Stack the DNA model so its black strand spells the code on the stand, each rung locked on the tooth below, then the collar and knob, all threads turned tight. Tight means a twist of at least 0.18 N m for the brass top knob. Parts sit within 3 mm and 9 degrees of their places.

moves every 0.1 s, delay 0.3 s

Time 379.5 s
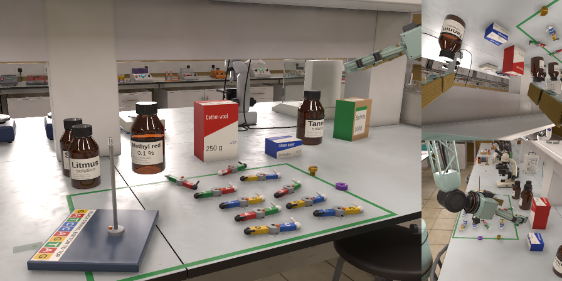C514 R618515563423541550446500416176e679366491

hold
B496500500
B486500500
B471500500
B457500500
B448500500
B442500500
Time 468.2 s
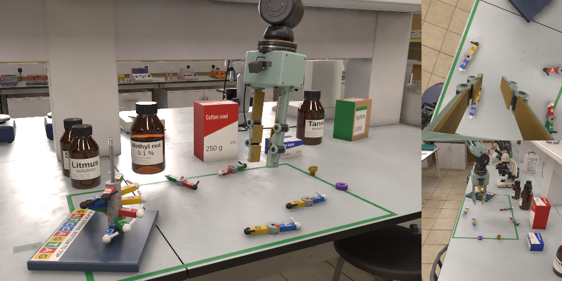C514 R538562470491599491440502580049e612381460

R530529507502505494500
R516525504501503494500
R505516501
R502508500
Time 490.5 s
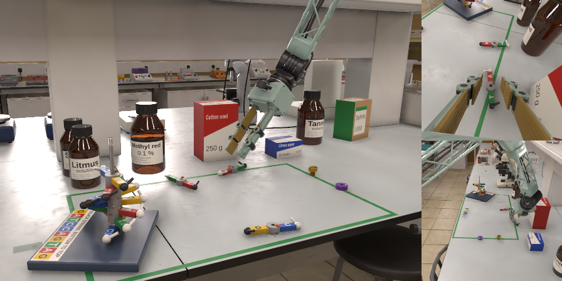C514 R525577543446575462443500582049e616415529

R500500499
hold
R500501499
R498507498
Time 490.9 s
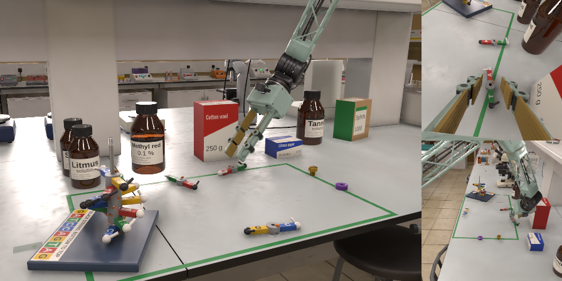C514 R525579543446575462443500582049e616416529

R497514497
R496518497
R496516497
R496513497
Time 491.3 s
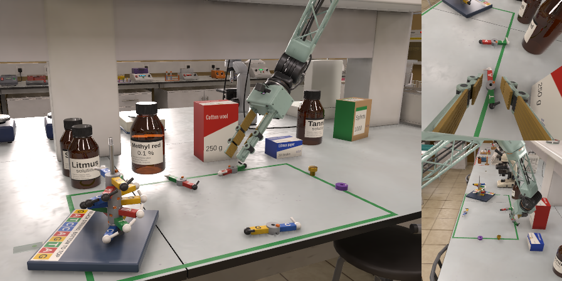C514 R525580543446575462443500582049e615417529

R497511498
R498507499
hold
R500500500
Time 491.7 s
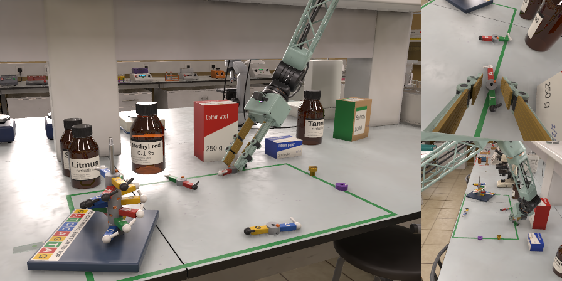C514 R523587542446575462443500582049e612422531

R500500500501501500460
R500500500500501500460
R500500500500500500460
R500500501500500500460
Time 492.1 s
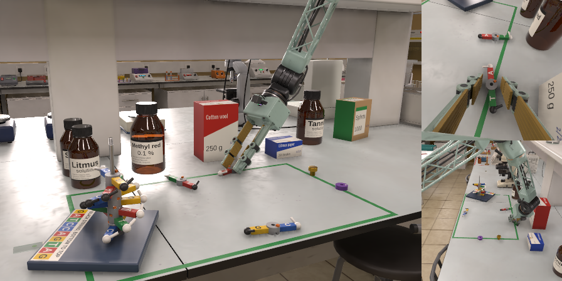C514 R522588541446575462443500582049e611423531

R500500500500500500471
hold
hold
hold
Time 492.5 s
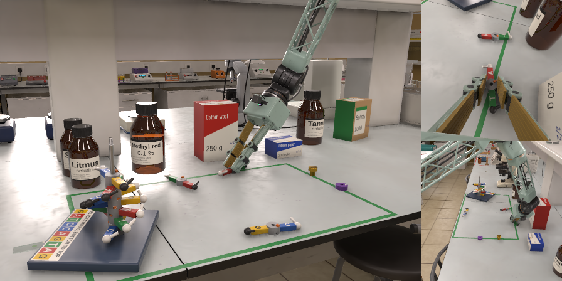C514 R522588541446576463443500582029e611423531

R499490498
R496480494501501501500
R490469484501504501500
R483465474501508500500
R476464464500510499500
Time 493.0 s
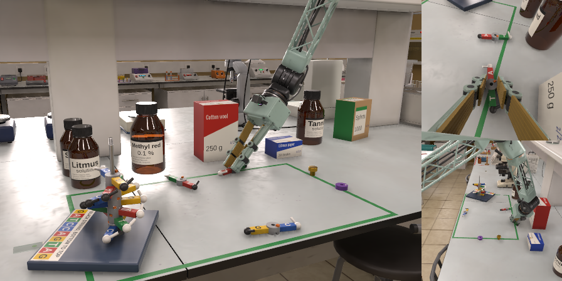C514 R522587541446575463443500582029e611422530

R472466458500512499500
R470469455499513499500
R470470454499513499500
R470471454498513499500
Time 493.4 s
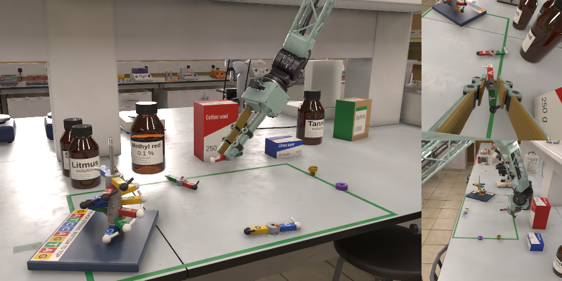C514 R516573531442575469452499588029e612409517

R470473453498512499500
R470474452498512500500
R470474452499513499500
R470475452499513498500
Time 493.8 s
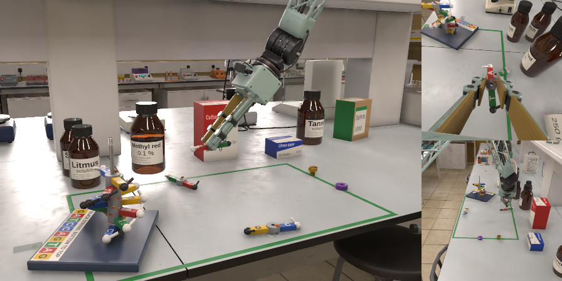C514 R503561513439576480470501595029e609397496

R470474451499513498500
R471475451500513499500
R471476451500513499500
R473478453500514499500
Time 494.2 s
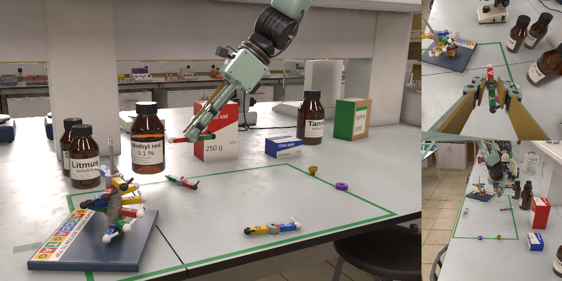C514 R490550492438578490488504599029e607389475

R474479455501513500500
R474480455502513501500
R474479454502514501500
R473480452502515502500
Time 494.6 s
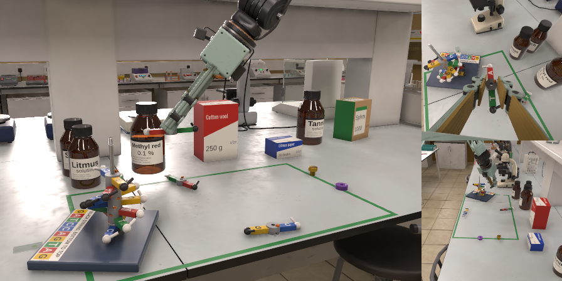C514 R479541472439579502508504600029e606385455

R469477448503516504500
R471482446503517504500
R473488449503515503500
R478497458502511503500
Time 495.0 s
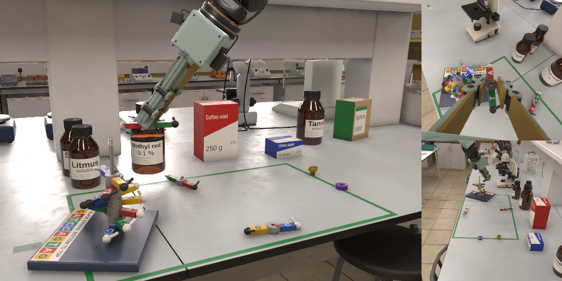C514 R469533453441579516528502596029e604385437

R484504472501505503500
R490506484500501502500
R495504494
hold
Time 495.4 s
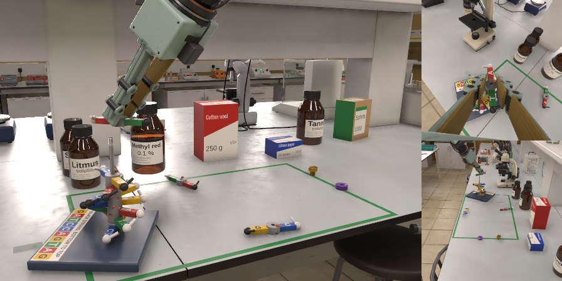C514 R459529432444577531548500588029e598391419

hold
R501500501500500500500
hold
hold
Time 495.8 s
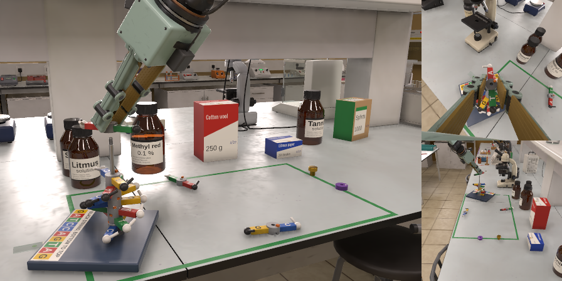C514 R456530428443576532549500587029e596394416

R500505500
R500510500500501500500
R499511501
R500509500
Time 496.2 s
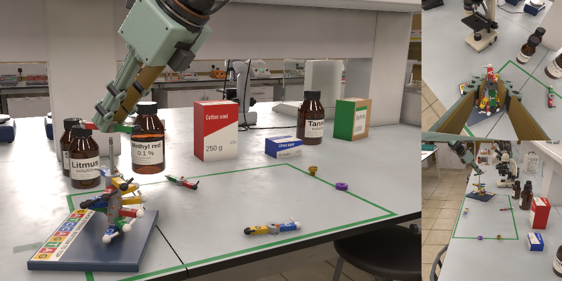C514 R456530428443576532549500587029e596393416

R500507500
R500508500
R500509500
R500509500
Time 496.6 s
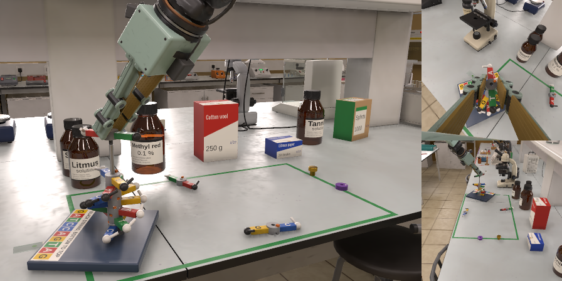C514 R456534428443576533550500586029e594395415

R500509500
R500508500
R501505500
hold
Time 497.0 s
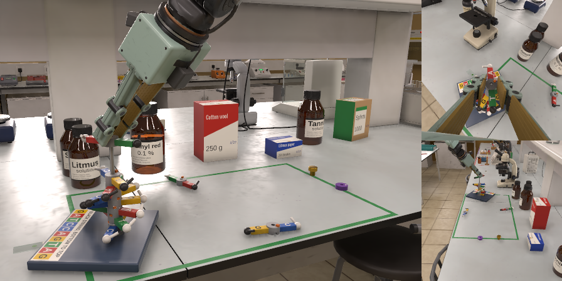C514 R456538428443576533550500587029e593397415

hold
hold
R500505500
R500510500
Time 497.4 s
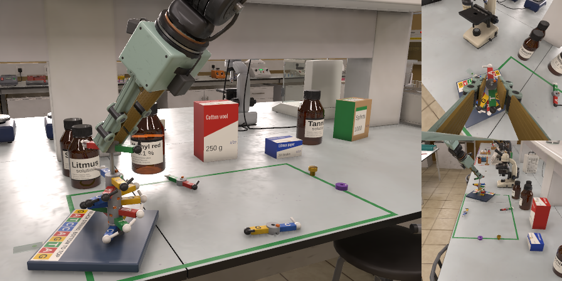C514 R456540428443575533550500587029e592398415

R500517500
R500520500
R500520500
R500516500
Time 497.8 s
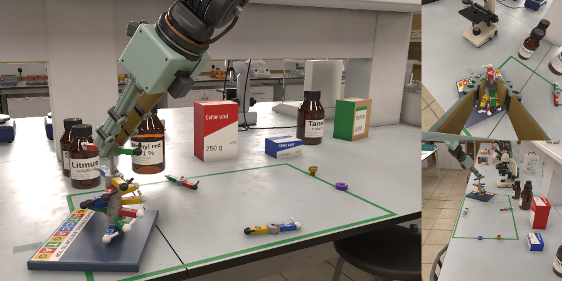C514 R456542428443576533550500586029e591399415

R500510500
R500507500
R500506500
R500505500
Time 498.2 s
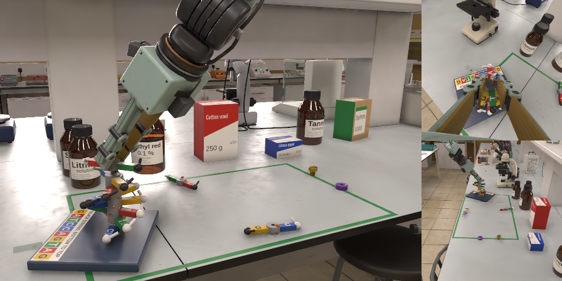C514 R456550428443575533550500586029e587403414

hold
hold
R500502500500499499520
hold
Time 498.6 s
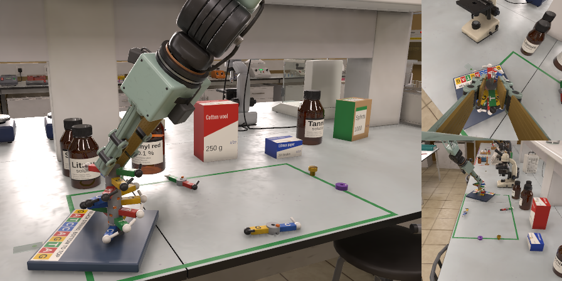C514 R456552428443575533550500586029e586404414

R500502500500500500500
hold
R501498500
R506492497500499500500
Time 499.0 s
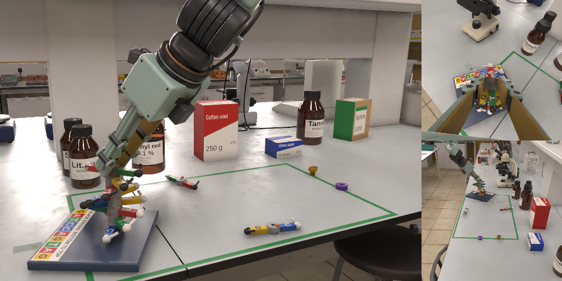C514 R456552428443576532549500587039e586404414

R513484494501497500500
R525477490504493499500
R534476492506490498500
R537482504506491497500
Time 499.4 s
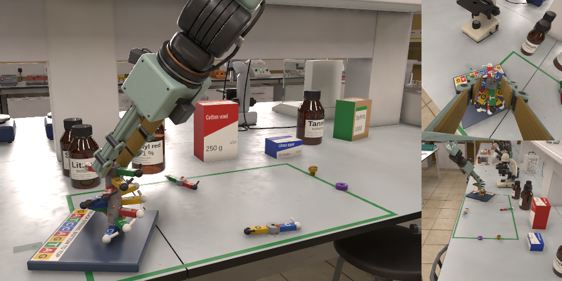C514 R457551428443576532549500587049e587403414

R534491520505496497500
R528501539503503497500
R524506552500508498500
R519510561498511499500
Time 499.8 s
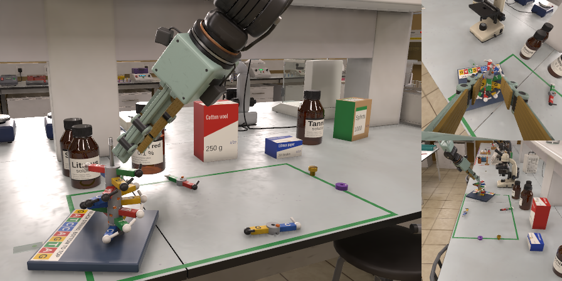C514 R469542425440574531539493592049e598392414

R514513563498513500500
R510518561498513501500
R508521561497512502500
R506525560497511502500
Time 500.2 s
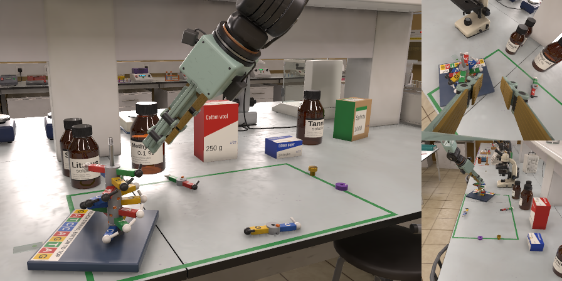C514 R479543445443574535545492589049e601388423

R505527558498510502500
R505528556499509502500
R506529557499508501500
R507530555500508501500
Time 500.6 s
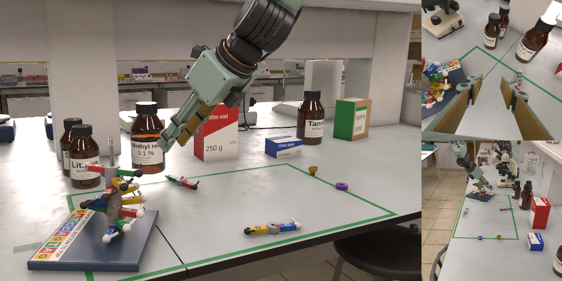C514 R483552470448575541559498580049e596392435

R506533551500507501500
R503534541500505500500
R500531531501503500500
R498526518501502499500
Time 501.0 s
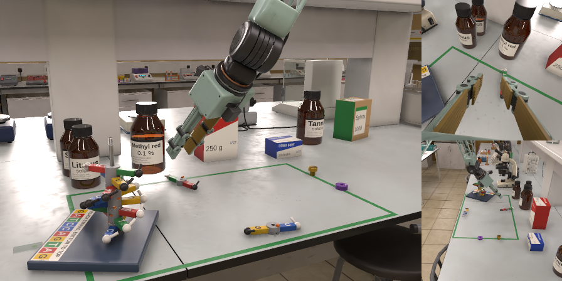C514 R486564494452575545569501573049e589400448

R497518508
R498508503
hold
hold
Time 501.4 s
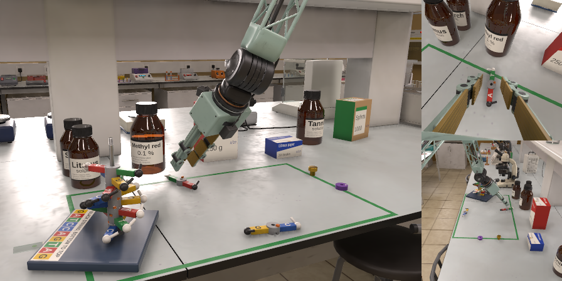C514 R486577508455576547572500569049e582410457

hold
R498508501
R497515503500501500500
R496519504
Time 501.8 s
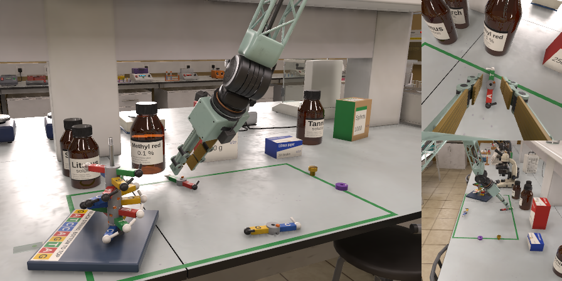C514 R485579508455575548572500569049e581412458

R496516504
R497512503
R497510503
R498505501
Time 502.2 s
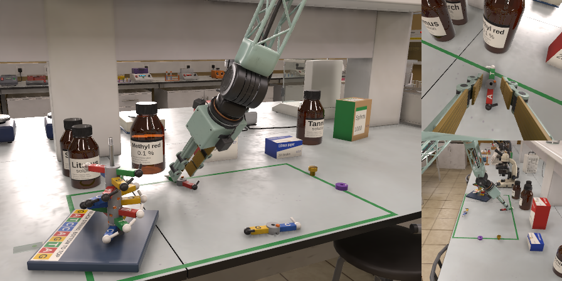C514 R484585510456576548573500568049e578416459

R499503501
R500502500
hold
hold
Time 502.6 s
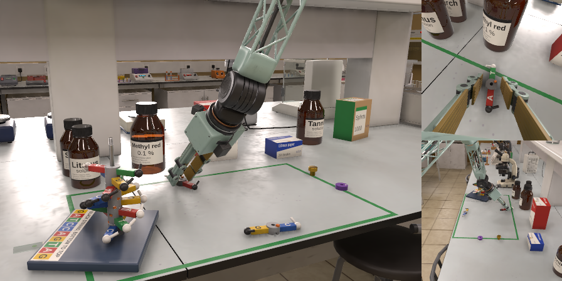C514 R483588511455575548573500568049e575420460

R500500500500500500460
R500500500500500500460
R500500500500500500460
R500500500500500500460
R500500500500500500470
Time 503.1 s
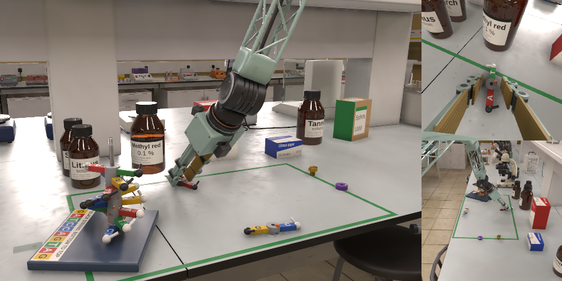C514 R483588511455575548573500568049e575420460

hold
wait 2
R499491499500499501500
R498479496500498501500
R496466487500496500500
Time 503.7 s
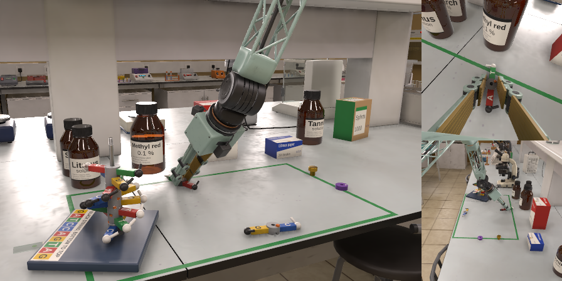C514 R483588511455575548573500568029e575420460

R491459477500493499500
R487457467500490498500
R485458460500487498500
R483460455500484498500
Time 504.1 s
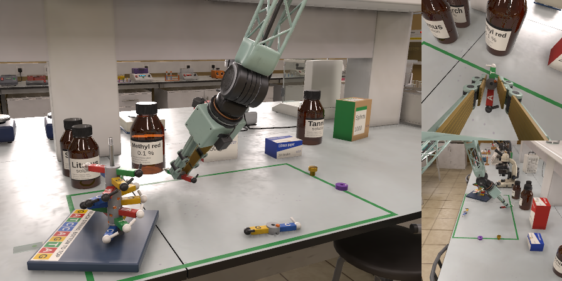C514 R482581508453575547571501571029e579414458

R482461454500483499500
R482462453499482499500
R482464452499481499500
R482464451499479499500
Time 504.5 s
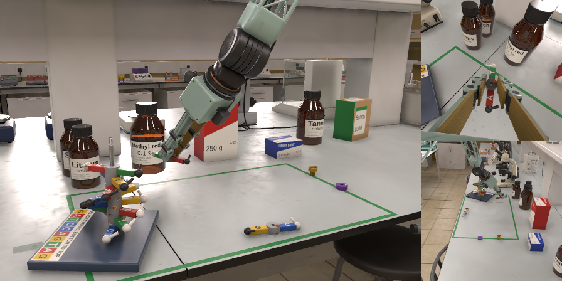C514 R477563493448576539558498582029e587402451

R482466450498478499500
R482466449498477500500
R481467448498476501500
R481468445497475501500
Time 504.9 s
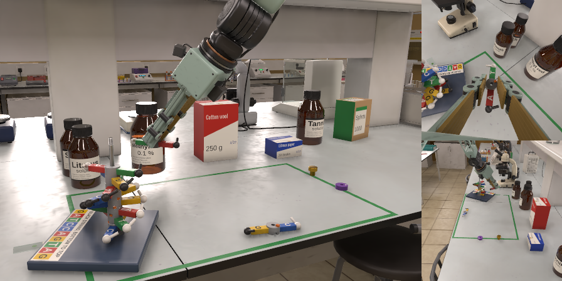C514 R469548473441577525534496594029e595393445

R481468443497474502500
R482475446497476502500
R483482453497480502500
R487495466497486501500
